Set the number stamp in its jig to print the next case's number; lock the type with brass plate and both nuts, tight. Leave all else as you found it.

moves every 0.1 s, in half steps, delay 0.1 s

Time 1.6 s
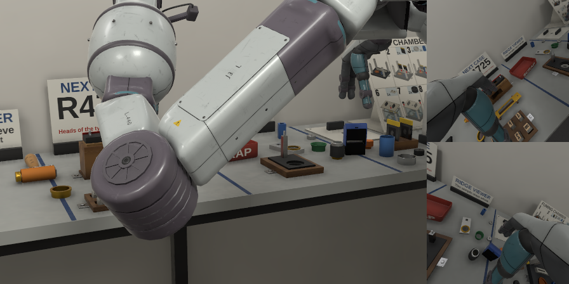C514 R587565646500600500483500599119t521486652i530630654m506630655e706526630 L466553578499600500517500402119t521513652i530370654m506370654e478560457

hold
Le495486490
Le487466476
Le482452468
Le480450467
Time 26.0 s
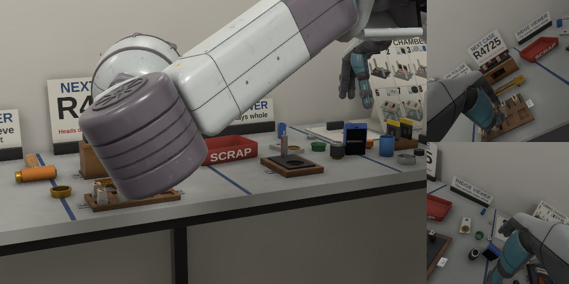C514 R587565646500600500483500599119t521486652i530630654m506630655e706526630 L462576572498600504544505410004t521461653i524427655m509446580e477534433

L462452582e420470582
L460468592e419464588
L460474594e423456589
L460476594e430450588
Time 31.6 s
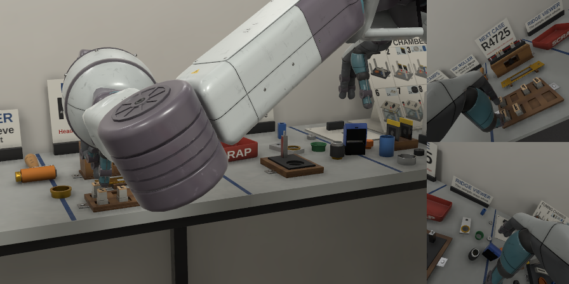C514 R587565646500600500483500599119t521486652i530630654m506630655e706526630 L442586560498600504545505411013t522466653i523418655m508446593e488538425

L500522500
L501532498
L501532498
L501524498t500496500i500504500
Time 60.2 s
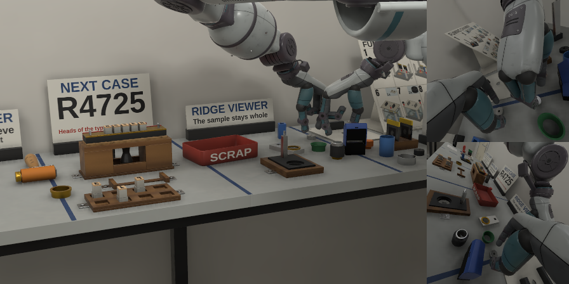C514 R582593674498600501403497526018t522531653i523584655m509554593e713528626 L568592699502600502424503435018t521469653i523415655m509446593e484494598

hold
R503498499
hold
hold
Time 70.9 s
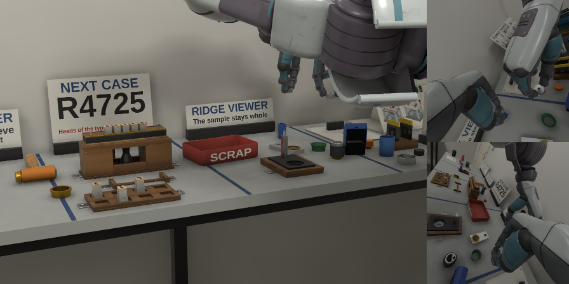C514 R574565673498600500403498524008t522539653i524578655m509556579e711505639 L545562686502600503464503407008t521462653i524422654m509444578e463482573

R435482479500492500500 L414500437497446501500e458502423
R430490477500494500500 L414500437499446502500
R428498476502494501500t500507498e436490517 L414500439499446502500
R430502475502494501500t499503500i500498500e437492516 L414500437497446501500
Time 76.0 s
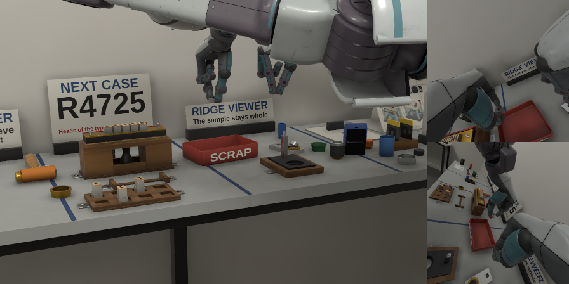C514 R540564663497600499402497519000t521546653i526566656m509554590e680503647 L498562654499600503559503419008t521461653i523422655m509444578e446489538

R526526518486538503500t500483500i497523501 L470498478500482500500
R534536523483548505500i498512499 L465500474500478500500
R540542525480554508500e543508494 L460500471499474502500
R541544528481556510500t501499500e545514493 L455500467499472502500
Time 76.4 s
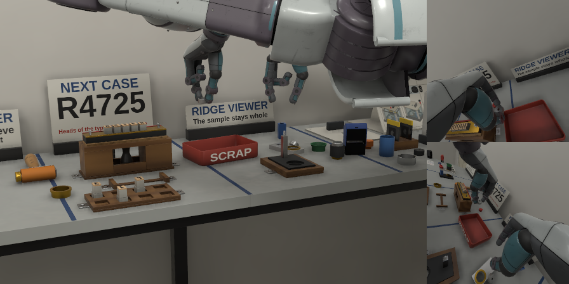C514 R545570666492599490411498546020t521530653i523587656m509554593e685504647 L491562650499600503569503428008t521461653i523422655m509444578e445491535

R540544525483554511500e543528494 L453498464499470502500e494514476
R532544518486546510500t500501500 L455498467499472502500
R525548513489534507500 L460502471497474501500
R516548510494522504500 L466500477497478501500
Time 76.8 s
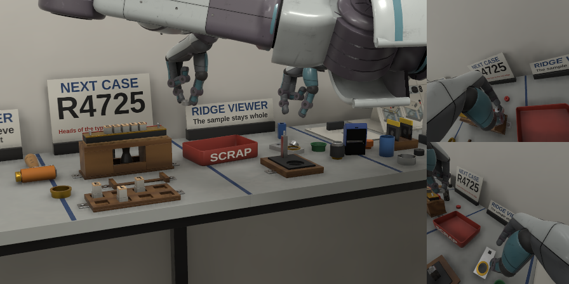C514 R553580670478596483436499577020t521530653i523586655m509554593e696512645 L480562642498600502584503446008t521461653i523422655m509444578e443494528

R510554508497512501500 L473500482499482502500
R503552503499506502500e500530500 L478498484500486500500
R500544500e496522501 L483498488500490500500
R501526498 L490500492
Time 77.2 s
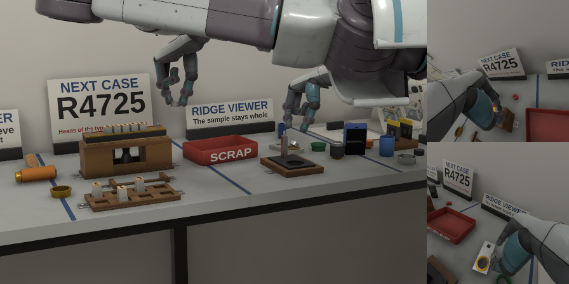C514 R554591671476595483441499581020t521530653i523586655m509554593e696518645 L475562638498600502590503456008t521461653i523422655m509444578e442495525

R500508500 L496500499499498502500
L500500500
L502500501
hold
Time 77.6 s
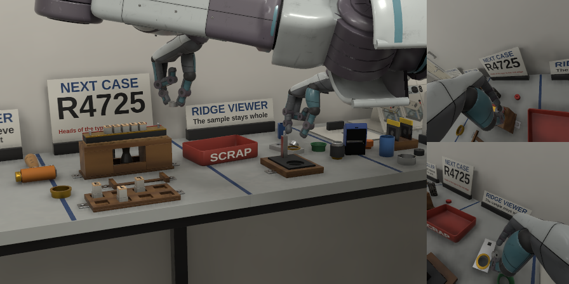C514 R554592671475596483441499581020t521530653i523586655m509554593e696519645 L475562638497600502590504457008t521461653i523422655m509444578e442495526

hold
Rt500501500 Lt501491498i502510497
R500498500 L500498500
hold
hold
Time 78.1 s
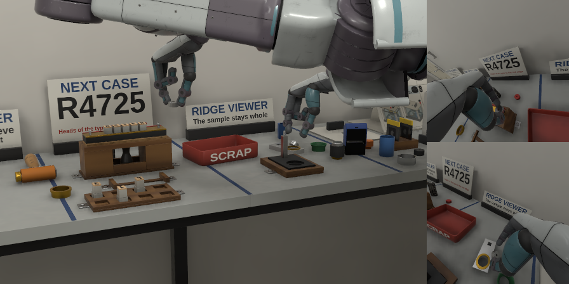C514 R554592671476596483441499581019t521531653i523586655m509554593e696519645 L475562638497600502590504457008t521462653i524423654m509444578e442495526

hold
R502514507
R502526513500502500500
R502530513 L500500500
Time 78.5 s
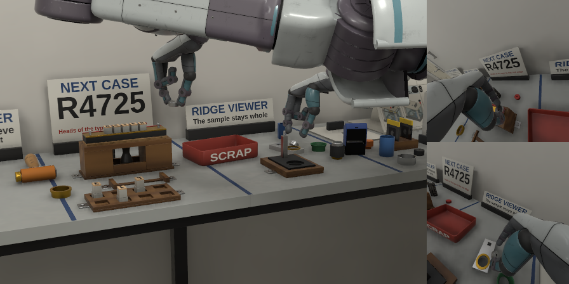C514 R554594672476596484441499581019t521531653i523586655m509554593e696521645 L475561638497600502590504457008t521462653i524423654m509444578e442495526

R500526506
R499522502
R498518499i500499500
R498512499t500503500i500496500 Lt502489497
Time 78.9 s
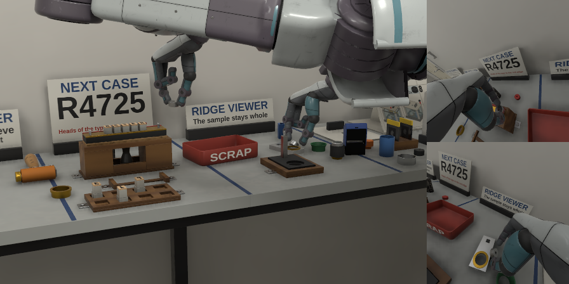C514 R554599674475596484441499581019t521531653i523586655m509554593e696524645 L475561638497600502590504457008t521462653i524423654m509444578e442495526

R498506499
Ri500496500
Rt500503500i501496500
Ri501496500
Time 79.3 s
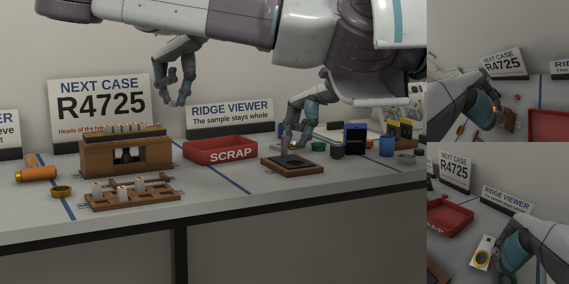C514 R554600673475596484441499581014t521534653i523582655m509554593e695525645 L475561638497600502590504457008t521462653i524423654m509444578e442495526

Rt500503500i501496500
Rt500503500i500496500
Rt500498501i499500500
Rt500503500i500496499m500500499
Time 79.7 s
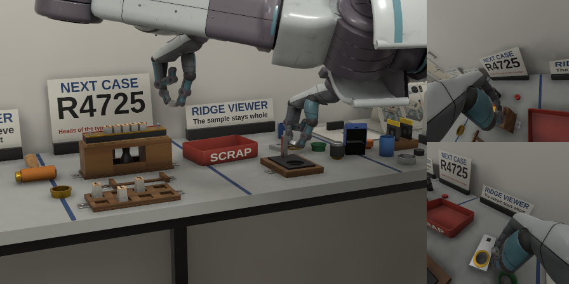C514 R554600673475596484441499581010t521536653i523579655m509554593e695525645 L475561638497600502590504457008t521462653i524423654m509444578e442495526

Rt501507498i502492497m500500496
Rt501511497i502488496
Rm500500496
Rt501511497i501489497m500500496
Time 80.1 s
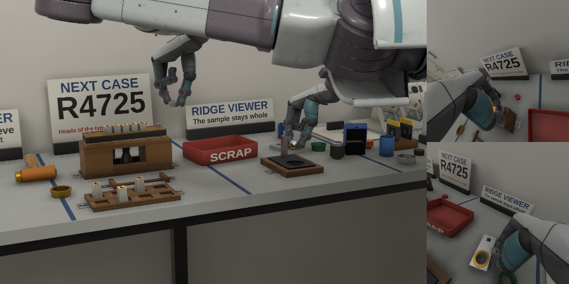C514 R554600673475596484441499581009t521536653i524576654m509554589e695525645 L475561638497600502590504457008t521462653i524423654m509444578e442495526

R505488504501500498500m500500496
R508478507505500493500m500500496e499472502
R502482507512500485500m500500496e478462507
R494494504520498475500e454462511
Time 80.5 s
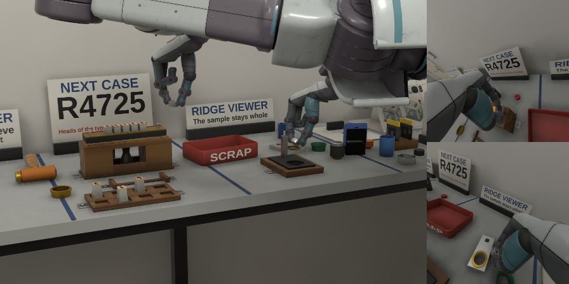C514 R555597675479597486441499581009t521537653i524576654m509554584e694520645 L475561638497600502590504457008t521462653i524423654m509444578e442495526

R490502505528496463500m500500496
R487502508535496455500e408444514
R487504506538496452500e394444511
R487502506538496454500t502511497m500501498e390450505
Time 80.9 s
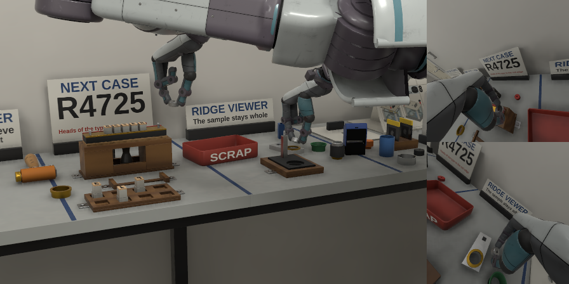C514 R554598677506600507439499579009t521537653i524576654m509555580e676510648 L475562638497600502590504457008t521462653i524423654m509444578e442495526

R490504505534496459500e404460500
R492504505529498466500e418468496
R496508505521498478500
R497512501512498485500
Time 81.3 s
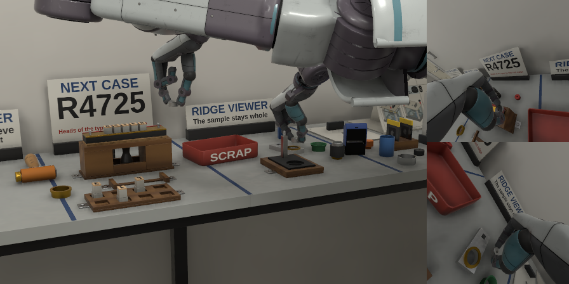C514 R553598679532590528437498577009t521537653i524576654m509556579e660504649 L474561638497600502590504457008t521462653i524423654m509444578e442495526

R498512499
R500514500
R500512500
R500504500502500501500
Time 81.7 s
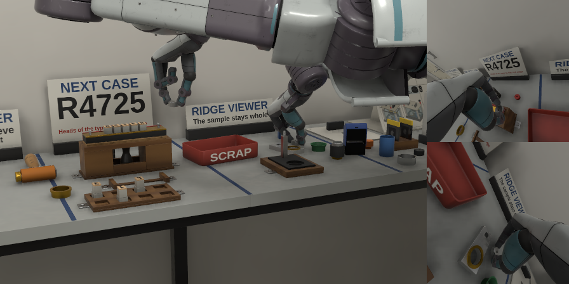C514 R554601680536588531436499577009t521537653i524576654m509556579e657505649 L475561638497600502590504457008t521462653i524423654m509444578e442495526

hold
hold
Rt502508498i501492498
Rt500503499i500497499
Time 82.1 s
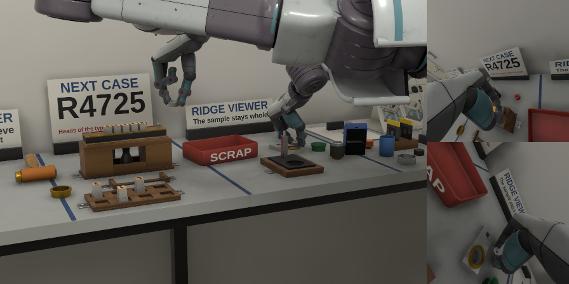C514 R553601680536588532436498577009t521536653i524576654m509556579e657505649 L475561638497600502590504457008t521462653i524423654m509444578e442495526

Rt500499500i500501500
hold
Ri500501500
Rt500499500i500501500
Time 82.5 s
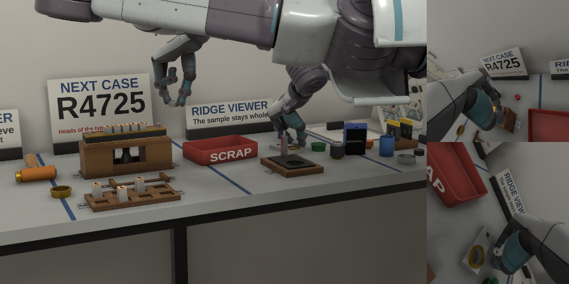C514 R553601680536588532436498577012t521534653i524577654m509556579e657505649 L475561638497600502590504457008t521462653i524423654m509444578e442495526

Rt500497500i499504500
Rt500496500i499505500
Ri499505500
hold
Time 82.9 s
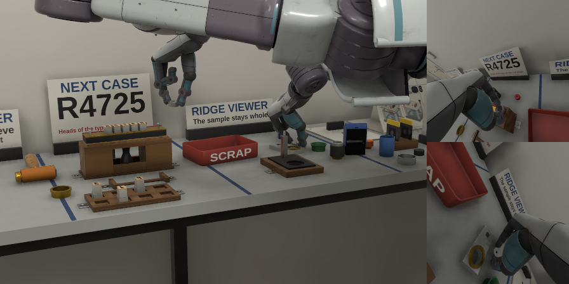C514 R553601680536588532436498577017t520531653i523582654m509556579e657505649 L475561638497600502590504457008t521462653i524423654m509444578e442495526

Ri500501500
Rt501499500i500499500
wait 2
R500500500497500501500
R502492501493498508500
R504484499486496514500
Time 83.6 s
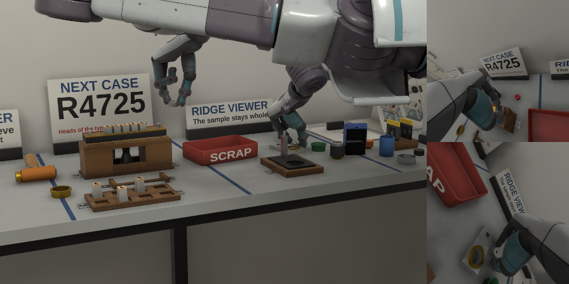C514 R553601679535588531436499577018t521530653i523582654m509556579e659505649 L474561638497600502590504457008t521462653i524423654m509444578e442495526

R509476499479494524500t500501500i500502500m500499505e571498502
R510474497471492532500m500500507
R511480500469492533500i500503500m500500507
R511488500471492532500m500500508
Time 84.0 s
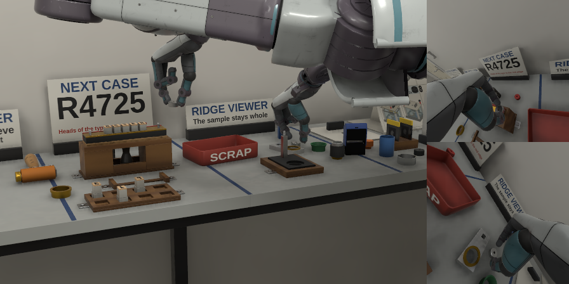C514 R554596678516597517433498574018t521531653i523583654m509555584e676507648 L475561638497600502590504457008t521462653i524423654m509444578e442495526

R506494500476492525500m500501504
R504496499482494519500m500500503
R503498499490498511500m500500503e527506497
hold
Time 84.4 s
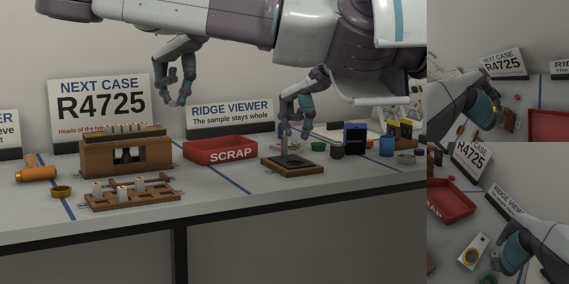C514 R555596678499600502429498571019t521531653i523585654m509555589e686511647 L475561638497600502590504457008t521462653i524423654m509444578e442495526

hold
Rm500500502
hold
hold
R500502500
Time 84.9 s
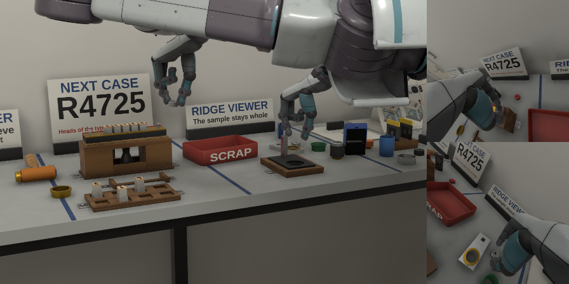C514 R555595678498600502430498571018t521531653i523585654m509555593e686511647 L475561638497600502590504457008t521462653i524423654m509444578e442495526

Lt503489497i501508498
R500502500
hold
hold
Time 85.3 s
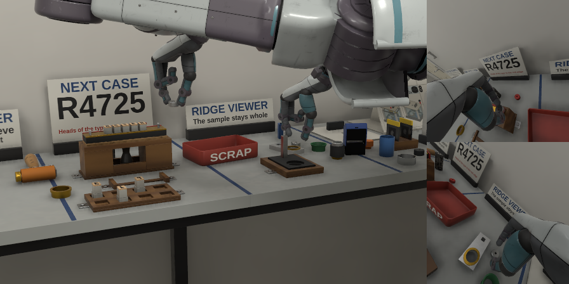C514 R555596678498600502430498571018t521531653i523585654m509555593e686511647 L474561638497600502590504457008t523461653i524422654m509444578e442495526

hold
R501508509
R501516515
R500520513
R500516506
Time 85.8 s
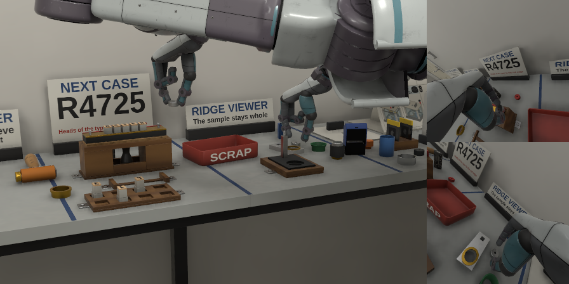C514 R555598679498600502430498571018t521531653i523585654m509555593e686513647 L475561638497600502590504457008t523461653i524422654m509444578e442495526

R501516503
R500514500
R500512500t500503501i500497501
R500506500
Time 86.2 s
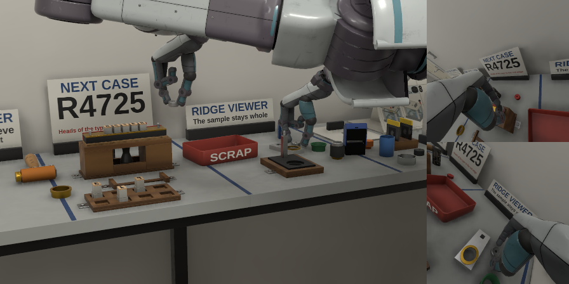C514 R555601680498600502430498571018t521531653i523585654m509555593e685515647 L475561638497600502590504457008t523461653i524422654m509444578e442495526

Rt500504500i500496500
Rt500506500i500494500
Ri500494500
Rt500505500i501495500 Lt501490497i501509497
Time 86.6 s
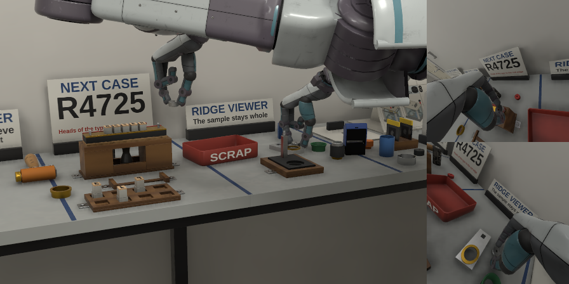C514 R555601680498600501430498571013t521534654i523580655m509555593e685515647 L475561638497600502590504457008t523461653i524422654m509444578e442495526

Rt500506500i500498500
Rt501505499i501495499m500500499
Rt501509497i501491497m500500497
Rt501512496i502487496m500499496
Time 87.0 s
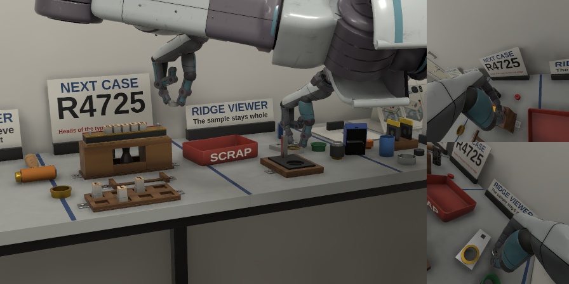C514 R555601680499600501430498571010t521536654i523578655m509555593e685515647 L475561638497600502590504457008t523461653i524422654m509444578e442495526

Rt501513496m500499496
Rm500500496
R499500502m500500496
R499482502m500500496e504484499
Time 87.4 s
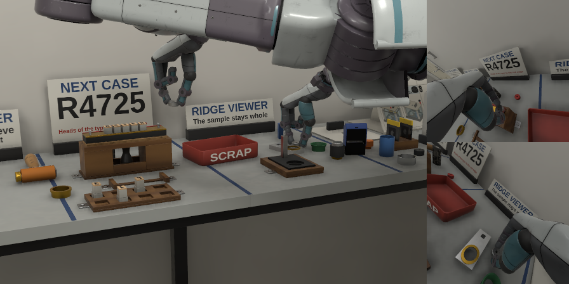C514 R555601680498600501430498571008t521536653i524576655m509554588e685515647 L475561638497600502590504457008t523461653i524422654m509444578e442495526

R500456500e507468498
R501428498t502513497m500500496e510458497 Lt500490498
R501410498e510446495
R497402497500498500500m500500496e508444495
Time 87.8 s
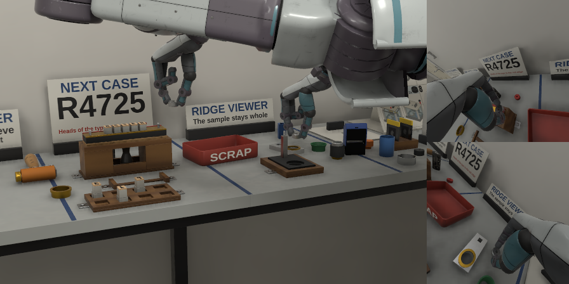C514 R555590680498600502430497571008t521537653i524576655m509554583e687507647 L475562638497600502590504457008t522462653i524422654m509444578e442495526

R489400494500494500500e500440494
R471414479500486500500t503513497m500501497e488452498
R451424470500476500500e471460498
R435458455498464499500e454480503
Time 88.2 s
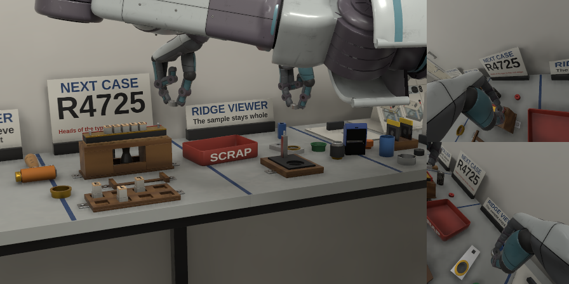C514 R552572678498600502426497567008t521537653i524576655m509554580e686498646 L475561638497600502590504457008t521462653i524422654m509444578e442495526

R420476450500458500500
R416492444500456500500
R415492446502456501500e433512508
R421492448501458503500e435514504
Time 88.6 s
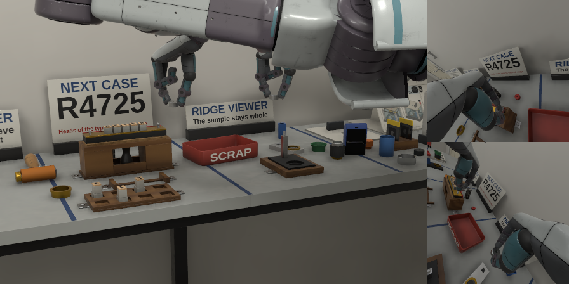C514 R536566668498600501410498543009t521537653i524576655m509555579e675496647 L474561638497600502590504457008t521462653i524422654m509444578e442496526

R424490451499460502500e435518502
R436494458499466502500
R448496466500472500500
R464496476500480500500
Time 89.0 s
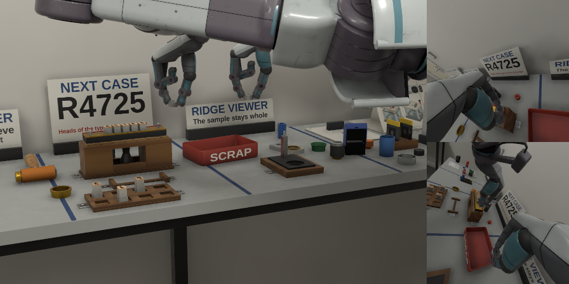C514 R518564657497600501401497512009t521537653i524576655m509555579e658501648 L474562638497600502590504457008t521462653i524422654m509444578e442495526

R476498483499488502500
R489498490499494502500
hold
R499500502
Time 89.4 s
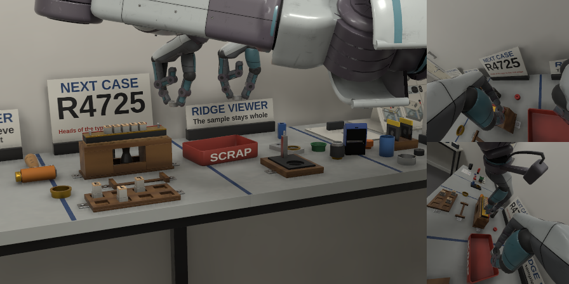C514 R514563654497600501400497504009t521537653i524576655m509555579e655503648 L474561638497600502590504457008t521462653i524422654m509444578e442495526

hold
hold
B499503500
B498508500
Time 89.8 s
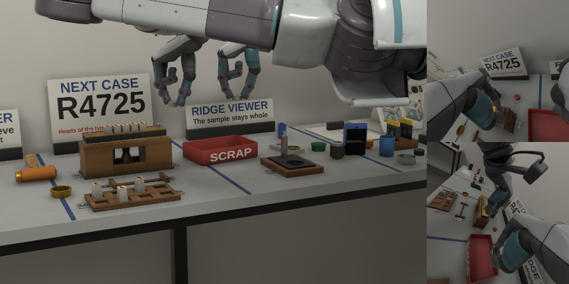C514 R513563654497600501400497504009t521537653i524576655m509555579e654503648 L474561638497600502590504457008t521462653i524422654m509444578e442495525

B497513500
B496518500
B495523500
B494528500
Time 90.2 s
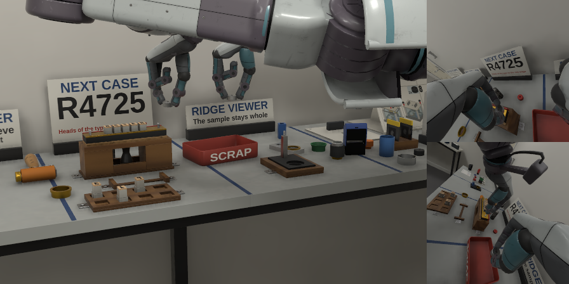C514 R508563652497600501400497504009t521537653i524576655m509555579e647503645 L469561636497600502590504457008t521462653i524422654m509444578e435495523

B494531499
B493533499
B493535500
B492537500
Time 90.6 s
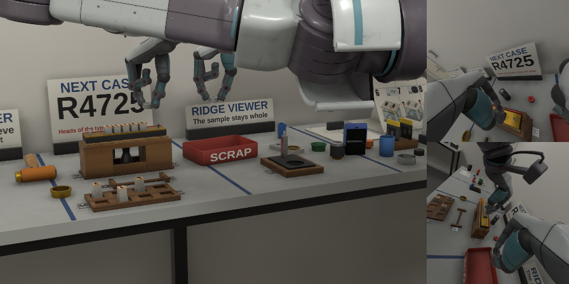C514 R495563647497600501400497504009t521537653i524576655m509555579e634503640 L456562631497600502590504457008t521462653i524422654m509444578e422495517

B492537500
B492536499
B493534500
B493532500
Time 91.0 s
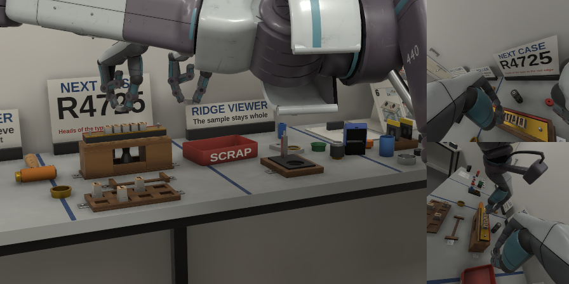C514 R480563641497600501400497504009t521537653i524576655m509555579e619503634 L441562624497600502590504457008t521462653i524422654m509444578e407495512

B494528500
B495525499
B496521499
B496516500
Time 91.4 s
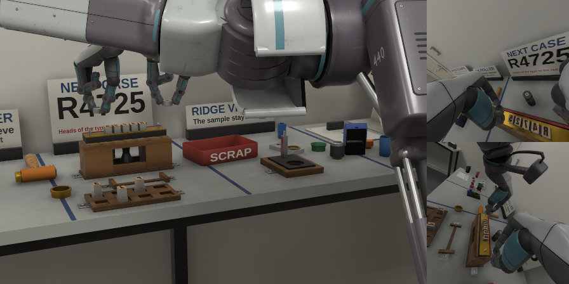C514 R468563637497600501400497504009t521537653i524576655m509555579e609503629 L429561620497600502590504456008t521462653i524422654m509444578e396495508

B497510500
B499505500
hold
hold
